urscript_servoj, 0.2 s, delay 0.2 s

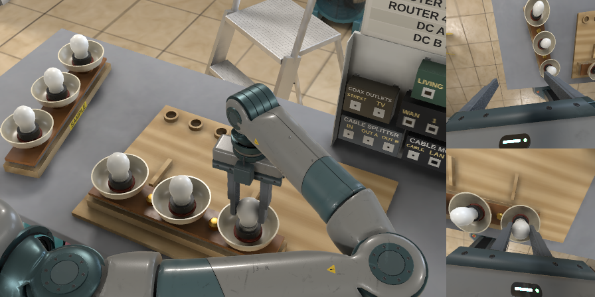R joints 94 67 -80 129 -80 100 -121, 451 -344 1001, 0 0 -100, 6 -100 0, 46. L joints -28 135 37 90 129 -90 25, 564 409 1205, 0 0 -100, 0 -100 0, 128. Torso joints 663. Base. Camera -264 -633 1917, 65 31 -70, 43 -90 -1
servoj([1.6461, 1.1732, -1.3981, 2.2434, -1.3984, 1.7407, -2.1095]) # right
rq_move(163) # right
servoj([-0.4909, 2.3607, 0.6390, 1.5626, 2.2473, -1.5660, 0.4317]) # left
rq_move(0) # left
set_torso([0.663])
set_base([0.000, 0.000, 0.0000])

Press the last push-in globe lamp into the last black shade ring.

servoj([1.6285, 1.1768, -1.4043, 2.2492, -1.4174, 1.7268, -2.1103]) # right
rq_move(187) # right
